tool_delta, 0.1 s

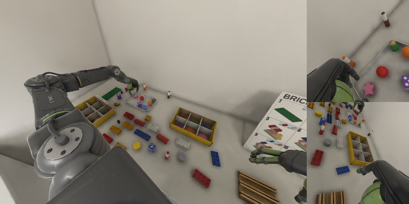R 367 377 72, 0 100 1, -45 -1 89, 96, tips 15 -12 123, 23 101 126, 6 106 125, -10 41 66, -21 39 60. L -145 468 608, 0 100 0, -71 0 -71, 28, tips 15 -17 124, 15 -76 126, 6 -43 74, -10 -40 66, -21 -39 60. Base. Head 43 43. Camera 527, 0 69 73, 100 0 0

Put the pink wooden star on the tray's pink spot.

R500500500t500500500i500504498m500500500r500500499l500500500 L498496525500500498499t500499500i500500500m500500500r500500500l501500500 E500500
